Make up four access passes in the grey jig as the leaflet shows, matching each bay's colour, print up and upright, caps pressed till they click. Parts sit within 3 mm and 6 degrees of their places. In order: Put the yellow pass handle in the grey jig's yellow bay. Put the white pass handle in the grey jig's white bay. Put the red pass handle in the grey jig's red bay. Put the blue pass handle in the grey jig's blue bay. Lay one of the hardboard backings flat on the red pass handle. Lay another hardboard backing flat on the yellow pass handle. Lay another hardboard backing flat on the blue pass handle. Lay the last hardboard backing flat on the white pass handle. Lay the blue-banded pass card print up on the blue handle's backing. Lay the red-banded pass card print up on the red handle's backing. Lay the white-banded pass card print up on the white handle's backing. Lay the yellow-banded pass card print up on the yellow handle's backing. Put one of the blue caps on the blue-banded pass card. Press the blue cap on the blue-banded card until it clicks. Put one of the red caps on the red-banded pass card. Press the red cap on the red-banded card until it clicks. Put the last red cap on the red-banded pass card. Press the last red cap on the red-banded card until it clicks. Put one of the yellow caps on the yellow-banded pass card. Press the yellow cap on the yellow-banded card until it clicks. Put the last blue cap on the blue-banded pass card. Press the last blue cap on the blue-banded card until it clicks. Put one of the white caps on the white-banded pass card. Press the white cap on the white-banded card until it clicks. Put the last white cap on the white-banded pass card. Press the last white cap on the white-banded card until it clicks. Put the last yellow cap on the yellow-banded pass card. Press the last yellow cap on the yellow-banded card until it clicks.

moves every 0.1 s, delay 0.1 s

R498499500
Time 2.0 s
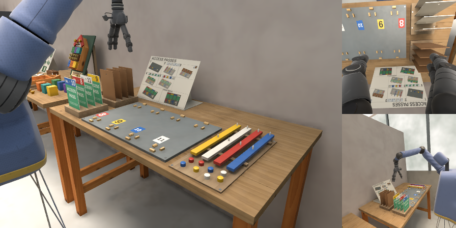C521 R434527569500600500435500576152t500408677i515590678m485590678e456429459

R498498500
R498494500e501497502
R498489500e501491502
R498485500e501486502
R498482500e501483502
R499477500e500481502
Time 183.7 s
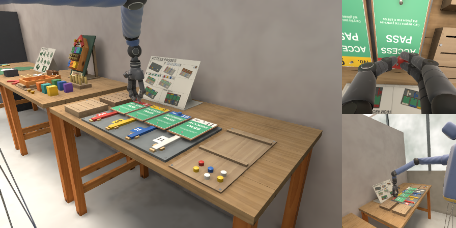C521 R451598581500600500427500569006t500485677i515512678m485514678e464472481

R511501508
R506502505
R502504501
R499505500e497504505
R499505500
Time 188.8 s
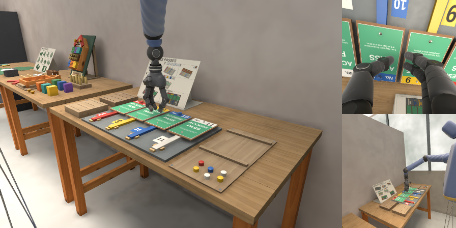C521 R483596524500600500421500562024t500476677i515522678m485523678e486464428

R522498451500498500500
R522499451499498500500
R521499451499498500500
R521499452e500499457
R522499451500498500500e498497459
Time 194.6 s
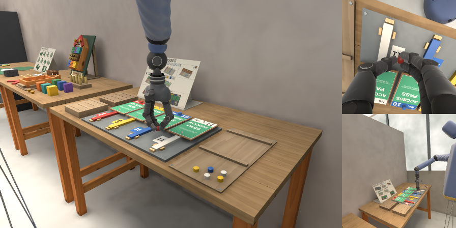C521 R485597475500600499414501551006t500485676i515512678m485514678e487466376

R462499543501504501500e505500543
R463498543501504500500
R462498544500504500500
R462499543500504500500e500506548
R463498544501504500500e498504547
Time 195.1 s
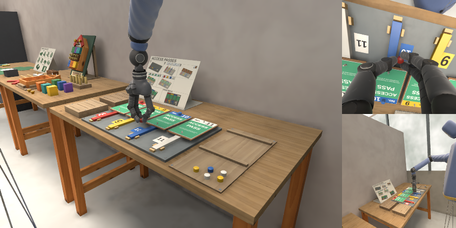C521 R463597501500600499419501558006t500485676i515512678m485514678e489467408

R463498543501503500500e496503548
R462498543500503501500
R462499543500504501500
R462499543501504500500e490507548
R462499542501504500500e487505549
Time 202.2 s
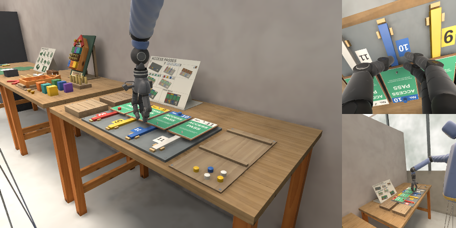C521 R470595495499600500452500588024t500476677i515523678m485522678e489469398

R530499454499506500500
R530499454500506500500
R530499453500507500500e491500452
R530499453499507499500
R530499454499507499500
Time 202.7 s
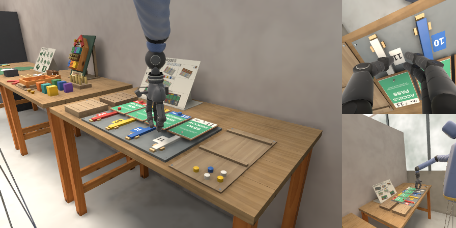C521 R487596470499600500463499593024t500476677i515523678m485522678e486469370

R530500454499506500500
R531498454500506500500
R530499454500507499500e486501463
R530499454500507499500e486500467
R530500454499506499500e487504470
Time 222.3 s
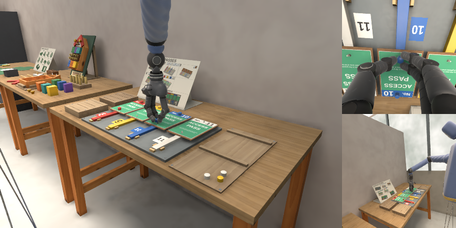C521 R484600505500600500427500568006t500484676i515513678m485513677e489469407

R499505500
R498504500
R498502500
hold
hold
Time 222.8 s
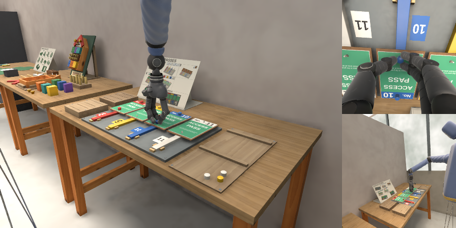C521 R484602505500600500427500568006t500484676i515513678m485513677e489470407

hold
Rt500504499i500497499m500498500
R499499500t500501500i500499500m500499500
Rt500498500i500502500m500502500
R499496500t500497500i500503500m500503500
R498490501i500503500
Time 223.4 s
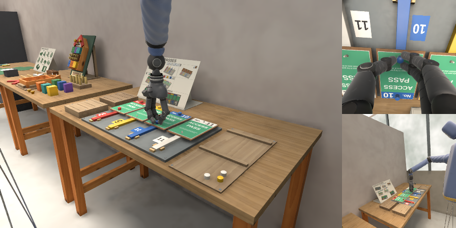C521 R484603505500600500427500568009t500483677i515514678m485514678e489470407

R497486501m500502500
R495486504i500503500m500502500
R492490506
R490495509t500499500
R489499510m500501500
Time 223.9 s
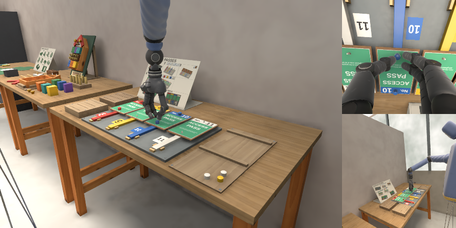C521 R482597507500600500427500568014t500481677i515518678m485517678e489468408

R492501508
R496502504
R498503501
R498503500
R498503500
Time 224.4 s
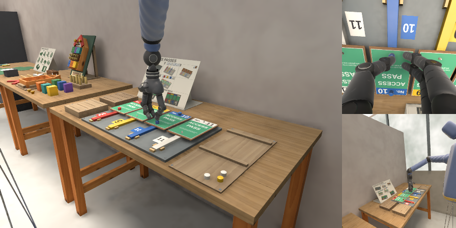C521 R480599509500600500427500568016t500480677i515518678m485518678e489469411

R498505500
R498508500e500505502
R498509500e500504502
R497509500
hold
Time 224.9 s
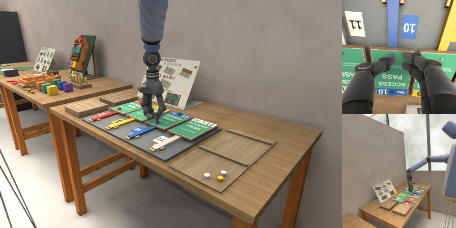C521 R480600509501600499427501569015t500481675i515518678m485518678e489469413

Rt500499502
hold
R497507500t500498502
R497501500
R498494499t500494502i500504500m500504500
R502488494t500494502
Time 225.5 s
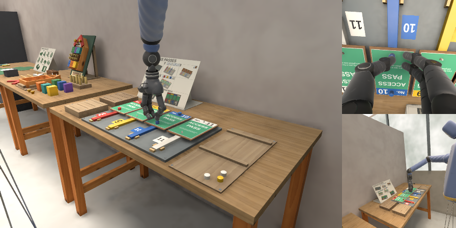C521 R480599509501600499427502569016t500480676i515518678m485518678e489469413

R506484487t500496500m500504500
R512487477t500499499
R519494468t500501499e500497470
R525499461e499499465
R527500458e499501461
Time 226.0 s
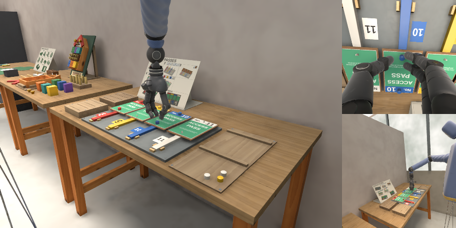C521 R486595500500600500427500568025t500475677i515522678m485522678e489466401

R528499457e497501460
R528499456e496500462
R527500455499500500500e495504462
R529497457e494500463
R528501456e494503466
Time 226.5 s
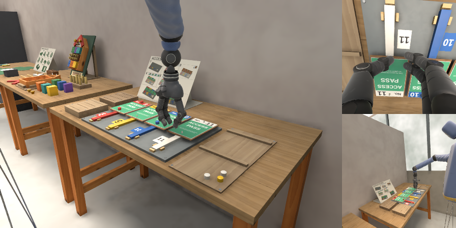C521 R502595477500600500427500568024t500476677i515522678m485523678e488465379

R528498457e493502466
R528499456e492501468
R528501456e492505471
R528498456e492502473
R528498456
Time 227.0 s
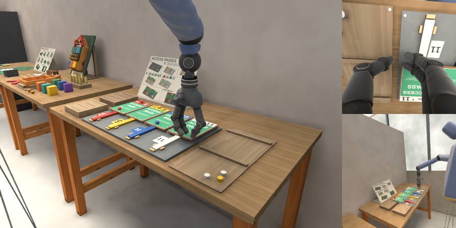C521 R518596453499600500427500568024t500476677i515522678m485523678e483466360

R527500456
R527500457
R528501457
R528503457e494502486
R525507461
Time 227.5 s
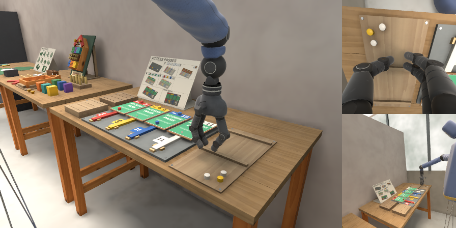C521 R534597429499600500427499568024t500476677i515522678m485523678e479468346

R520509468
R514508476
R509505485
R503502493
hold
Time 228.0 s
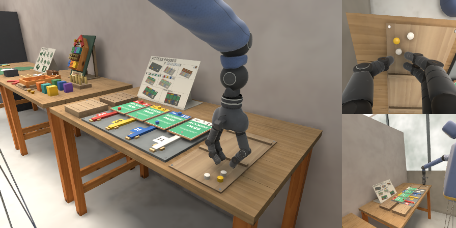C521 R545602413499600500427500568024t500476677i515522678m485523678e477469342

hold
hold
hold
R496504497
R493509494
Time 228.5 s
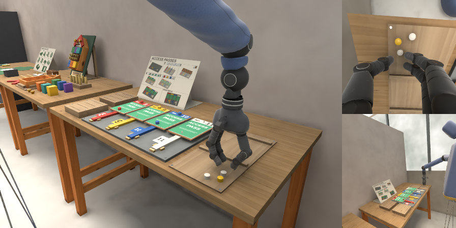C521 R545602413500600500427500568024t500476677i515522678m485523678e477469342

R493511494
R494510497t500505500i500496500m500496500
R496510499i500495500m500495500
R498508500t500506500i500495500
R499504500t500506500i500495500m500495500
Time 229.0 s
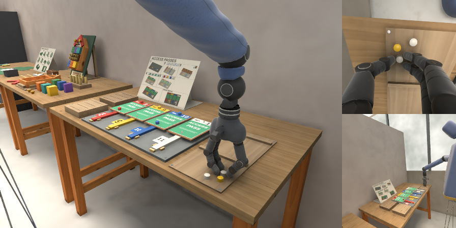C521 R542609411500600500427500568017t500480677i515519678m485519678e476472341

Rt500505500i500495500m500495500
Rt500505500i500495500m500495500
Rt500503500i500498500m500495500
Rt500501500i500500499m500495500
Rt500504498i500497499m500499499
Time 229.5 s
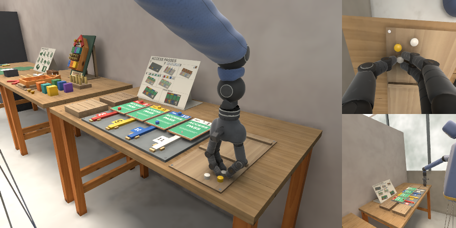C521 R543609411500600499427501568009t500483677i515515679m485514678e476472341

Rt500507497i500495498m500497498
Rt500510496i500492498m500496498
Ri500493498m500495498
hold
Rt500508497
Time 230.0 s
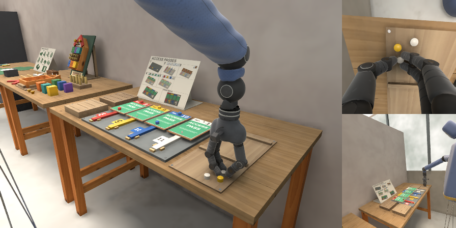C521 R543609411500600500427500568006t500485676i515514678m485513678e476472341

hold
R498499500
R498493500
R498485501e500494501
R497477504
R497474511
R496477524
R494482537
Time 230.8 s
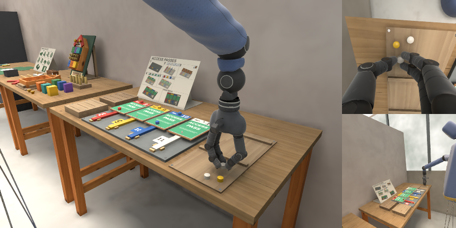C521 R542601413500600500427500568006t500485676i515514678m485513678e476469340

R493489547
R493495551e516497540
R493497553e516496543
R492497553
R491499553
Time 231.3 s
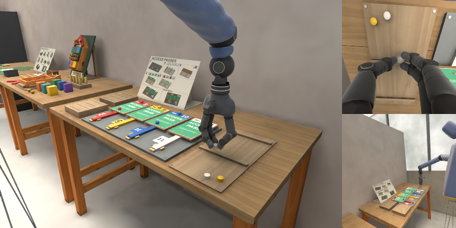C521 R539596438500600499427500568006t500485676i515514678m485513678e482466356

R492499552
R493498553
R492498553e508501546
R492498553e507502548
R493497552e506502545
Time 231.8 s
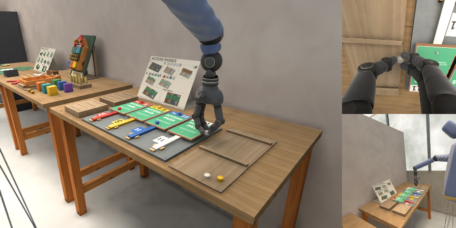C521 R535597466500600499427500568006t500485676i515514678m485513678e488467380

R492497553
R491500551
R492501547
R494501541
R496501530
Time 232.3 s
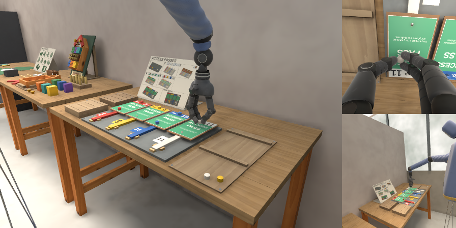C521 R532597494499600499427500568006t500485676i515514678m485513678e489468404

R496501519
R497500509
hold
hold
hold
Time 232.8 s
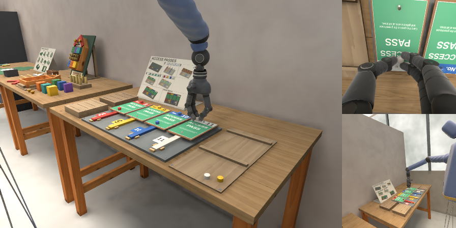C521 R531598503500600499427500568006t500485676i515514678m485513678e489470412

hold
R505499504
R512500508
R515501511e498503524
R516501510e498505523
R512500508e499506519
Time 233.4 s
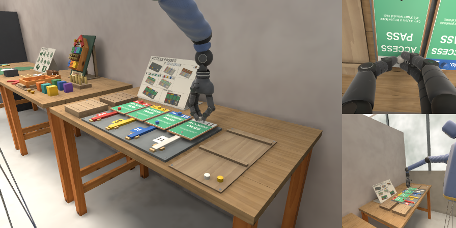C521 R535599506499600500427500568006t500485676i515514678m485513678e488470418

R507501504
R501502502
R499504500
R499504500
R499504500
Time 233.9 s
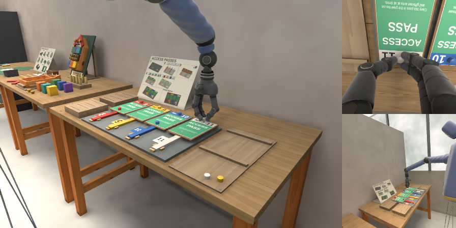C521 R539601509499600500427500568006t500485676i515514678m485513678e488472422

hold
R499500500t500505498
Rt500504499i500495498m500496499
Rt500505498m500496498
Rt500504499m500497499
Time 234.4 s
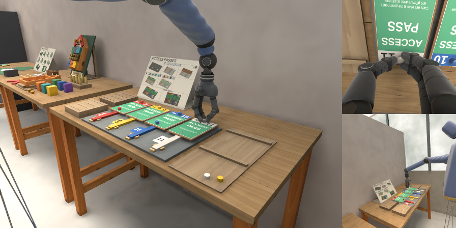C521 R539602509500600500427500568006t500485677i515514678m485513678e488473423

Rt500502499i500498499m500499499
R498499500t500499500i500501500m500501500
Rt500498500i500502500m500502500
R499497500t500497500i500503500m500504500
R499491500i500503500
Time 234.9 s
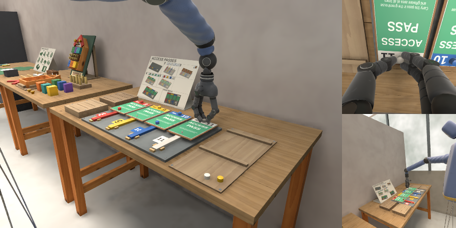C521 R539603509500600500427500568009t500483677i515515678m485514678e488473423

R498485501i500503500
R494486503
R491490506t500499500
R489494509m500501500
R489498511
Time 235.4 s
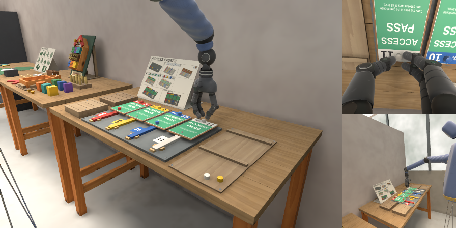C521 R538598510500600500427500568015t500481677i515519678m485518678e488470422

R491501507
R495503503
R498502501
R498502500
R498504500
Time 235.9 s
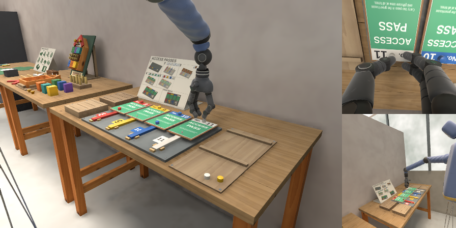C521 R535599513500600500427500568016t500480677i515519678m485518678e487471424

R498506500
R498509500
R498510500t500499501
R497510501t500498501
R497510501t500497502
